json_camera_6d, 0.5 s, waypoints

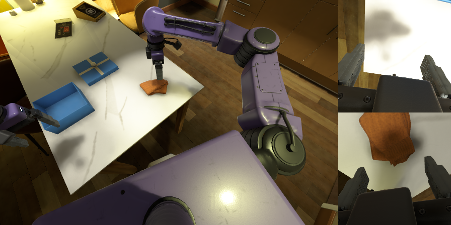R -52 -214 600, 0 46 89, -13 -88 46, 94. L -448 70 415, 0 45 89, 74 -60 30, 94. Base. Head -23 63. Camera 1314, 0 -45 -89
{"right": {"position": [-0.052, -0.214, 0.600], "rotation": [-0.991, 0.118, -0.064, -0.135, -0.880, 0.456], "gripper": 0.094}, "left": {"position": [-0.448, 0.070, 0.415], "rotation": [-0.673, -0.659, 0.337, 0.740, -0.600, 0.304], "gripper": 0.094}, "base": [0.000, 0.000, 0.000], "head": [-0.400, 1.100]}

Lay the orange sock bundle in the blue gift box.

{"right": {"position": [-0.082, -0.166, 0.672], "rotation": [-0.991, 0.119, -0.066, -0.136, -0.881, 0.453], "gripper": 0.094}, "left": {"position": [-0.447, 0.070, 0.415], "rotation": [-0.673, -0.659, 0.337, 0.740, -0.600, 0.304], "gripper": 0.094}, "base": [0.000, 0.000, 0.000], "head": [-0.400, 1.099]}
